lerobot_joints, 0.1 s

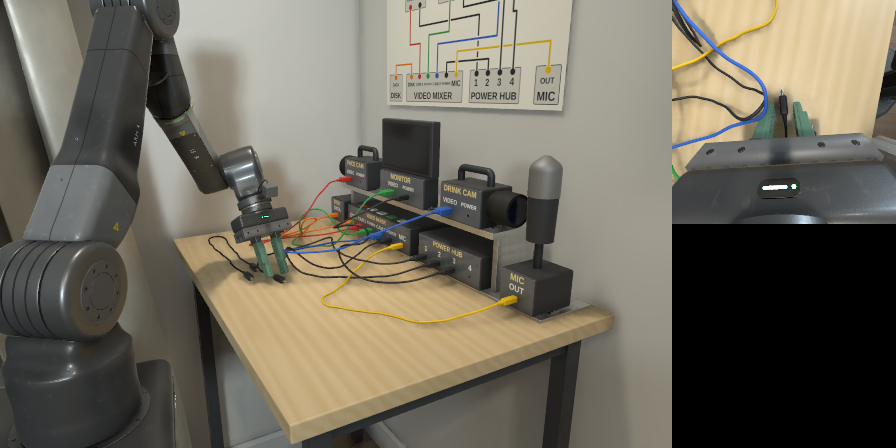R joints -61 42 95 -23 63 144, 382 292 23, 16 -43 -89, -94 -35 0, 26. Torso joints 369. Base. Camera 207 -629 375, 30 91 -27, 95 -32 -3
{"j1.pos": -60.7, "j2.pos": 41.9, "j3.pos": 95.4, "j4.pos": -23.1, "j5.pos": 63.0, "j6.pos": 144.5, "grip.pos": 23, "t1.pos": 369.3, "forward.pos": 0.0, "left.pos": 0.0, "turn_left.pos": 0.0}

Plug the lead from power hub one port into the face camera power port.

{"j1.pos": -60.4, "j2.pos": 42.2, "j3.pos": 96.1, "j4.pos": -23.5, "j5.pos": 61.8, "j6.pos": 144.8, "grip.pos": 23, "t1.pos": 369.4, "forward.pos": 0.1, "left.pos": 0.0, "turn_left.pos": 0.0}
